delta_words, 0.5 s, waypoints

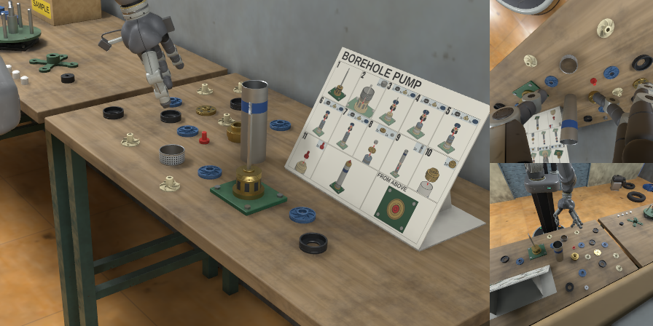R -166 631 1672, 31 95 1, -3 0 100, 85, tips 0 -57 176, 30 119 162, 0 51 178, -30 119 162. Base. Camera 806, 1 44 90, 100 -2 0

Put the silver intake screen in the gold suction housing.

R right 9 down 116 near 10 cw 8 tipright 10 close 5t500504500i500506494m500499500r500506494
